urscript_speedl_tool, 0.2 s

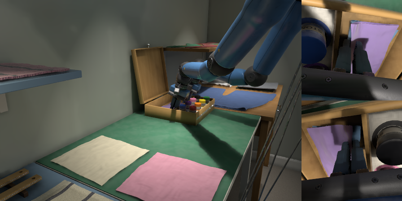R 204 383 1321, -26 95 16, 81 30 -50, 8. L 119 383 1180, -25 95 16, -82 -30 49, 10. Base. Camera 426, 0 27 96, 100 1 0

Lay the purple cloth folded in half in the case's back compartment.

speedl(in_tool([0.000, 0.000, 0.000, 0.00, 0.00, 0.00]), a=5) # right
rq_move(204) # right
speedl(in_tool([0.000, 0.000, 0.000, 0.00, 0.00, 0.00]), a=5) # left
rq_move(202) # left
set_base([0.000, 0.000, 0.00])
